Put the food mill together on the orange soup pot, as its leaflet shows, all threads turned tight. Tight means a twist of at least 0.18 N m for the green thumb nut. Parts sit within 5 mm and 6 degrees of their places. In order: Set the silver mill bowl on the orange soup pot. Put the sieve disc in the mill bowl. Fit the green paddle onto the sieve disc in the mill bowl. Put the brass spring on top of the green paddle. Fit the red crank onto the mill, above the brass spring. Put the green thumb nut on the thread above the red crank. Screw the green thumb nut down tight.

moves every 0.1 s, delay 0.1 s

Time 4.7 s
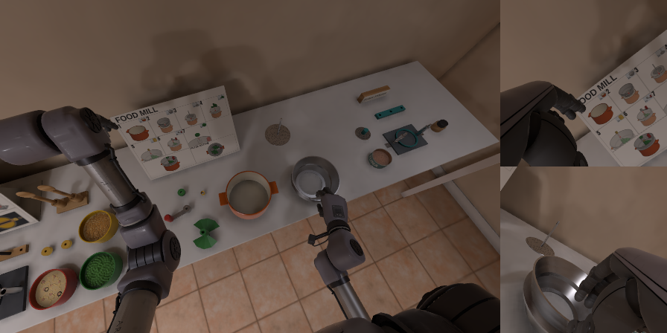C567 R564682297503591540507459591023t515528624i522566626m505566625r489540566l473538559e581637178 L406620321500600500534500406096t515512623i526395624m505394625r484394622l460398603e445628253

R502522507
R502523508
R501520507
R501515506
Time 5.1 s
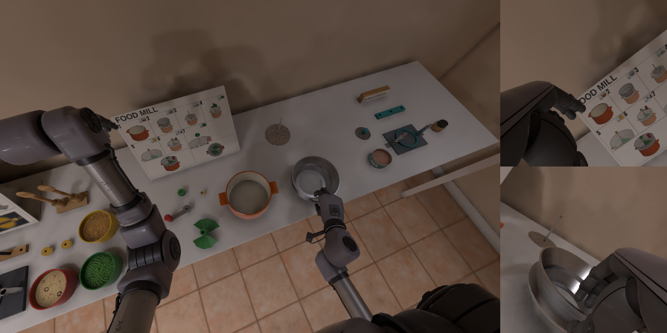C567 R565690300503591541507459591023t515528624i522566626m505566625r489540566l473538559e585639183 L406620321500600500534500406096t515512623i526395624m505394625r484394622l460398603e445628253

R500508503
hold
R500500500
hold
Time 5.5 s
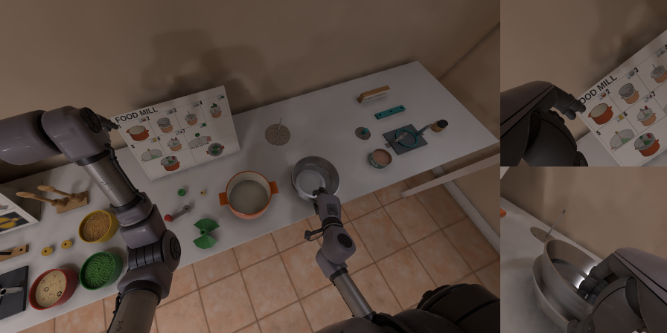C567 R565694301503591541507459591023t515528624i522566626m505566625r489540566l473538559e586640185 L406620321500600500534500406096t515512623i526395624m505394625r484394622l460398603e445628252

Rt500502500i500496500m500498500
Rt500505500i499493500m500495500
Ri499493500m500495500
Rt500505500i499493499m500495500
Rt500504500i499493499m500495500
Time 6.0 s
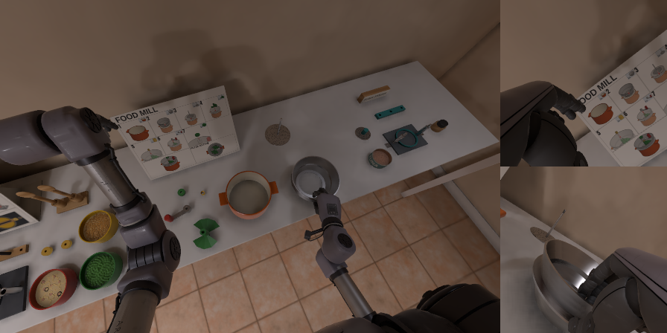C567 R565694301503591541507459591015t515532624i522560626m505562625r489540566l473538559e586640185 L406620321500600500534500406096t515512623i526395624m505394625r484394622l460398603e445628253

Rt500504500i499494500m500495500
Rt500505500i500495500m500494500
Rt500505500i500500499m500494500
Rt500505500i500501499m500499499
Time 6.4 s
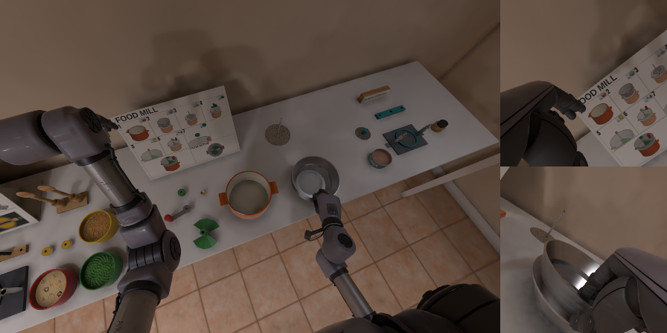C567 R565694301503591541507459591004t515537625i521554626m505557626r489540566l473538559e586640185 L406620321500600500534500406096t515512623i526395624m505394625r484394622l460398603e445628252

Rt500501499i500497499m500498499
R500500499t501512495i499491498m500493496r500500499l500500499
R500495499504500500500t503522490i499485495m500486493r500500497l500500497
R500489499508500499500t504529485i499483492m500484491
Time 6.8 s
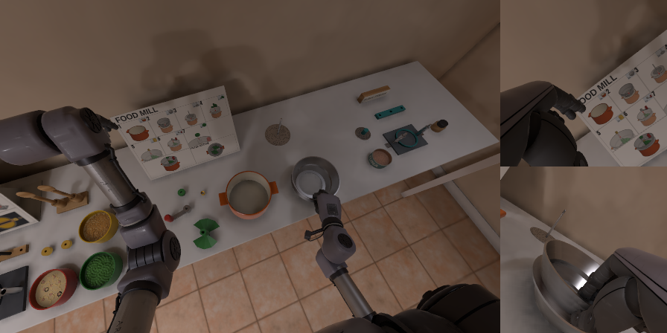C567 R565694301503591541507459591000t515539624i521553626m505555626r489540565l473538559e586640185 L406620321500600500534500406096t515512623i526395624m505394625r484394622l460398603e445628252

R501482498513500499500t504529486i499484493r500500497l500500498
R500477498515501499500m500486492r500500497l500500498
R500475498514502499500m500485492l500500498
R499472499511503500500i499483492r500500497l500500498
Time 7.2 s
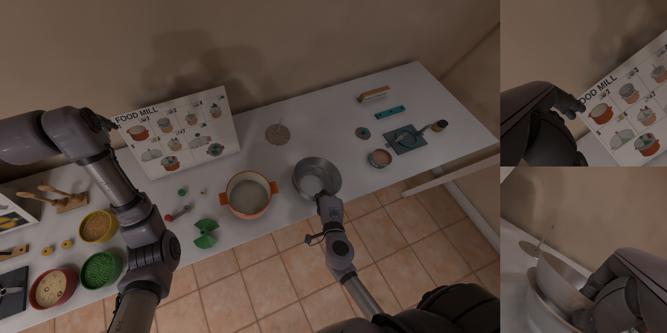C567 R565688301505584555507445583000t514541623i521553626m505554625r489540562l473538556e594637185 L406620321500600500534500406096t515512623i526395624m505394625r484394622l460398603e445628253

R499462501506506500500
R500452502503509500500m500485491r500501497l500501498
R501452502501510500500
R503456502501510499500
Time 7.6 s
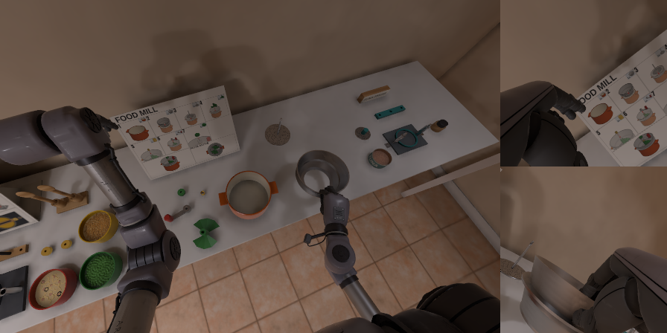C567 R565672301510578561513438577000t514540623i521552625m505554626r489540558l473538553e589635180 L406620321500600500534500406096t515512623i526395624m505394625r484394622l460398603e445628253

R503466503501507499500t506527487r500501499l500501499
R502476502
R501487502
Rr500501499l500501499
